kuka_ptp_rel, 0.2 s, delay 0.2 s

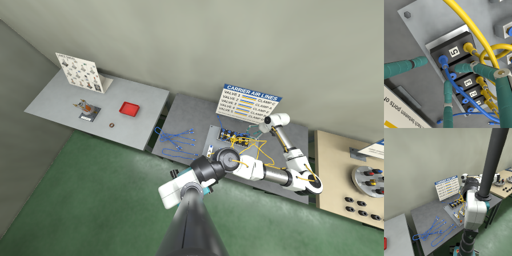R joints 99 138 -109 120 92 -81 -98, 97 -606 119, 10 24 -97, 17 95 25, 44, tips 0 -47 200, 17 10 199, -17 10 200. Torso joints 498. Base. Head -28 69. Camera 20 -39 1137, 32 -16 -93, -46 -89 -1

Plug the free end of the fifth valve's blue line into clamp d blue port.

PTP_REL {A1 -0.57, A2 0.44, A3 5.72, A4 1.05, A5 3.10, A6 -4.22, A7 1.08}
GRIP(44.6)
